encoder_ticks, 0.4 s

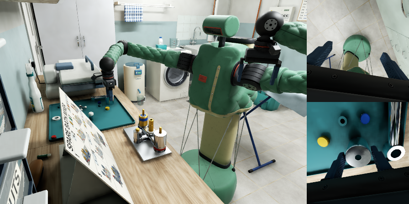R joints 110 68 -108 118 -84 87 -114, 655 -381 910, 0 0 -100, -29 -96 0, 58. L joints 131 78 -90 136 -54 110 -85, 416 360 1157, -1 0 -100, 50 -86 0, 110. Torso joints 528. Base. Camera 1227 622 1384, -63 -66 -41, -73 68 2
3295,2826,819,3396,1096,3035,750,58,3533,2934,1025,3593,1434,3302,1078,110,528,0,0,2048

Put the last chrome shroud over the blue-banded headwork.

3299,2827,823,3396,1101,3041,749,41,3533,2934,1025,3593,1434,3302,1078,110,528,0,0,2048
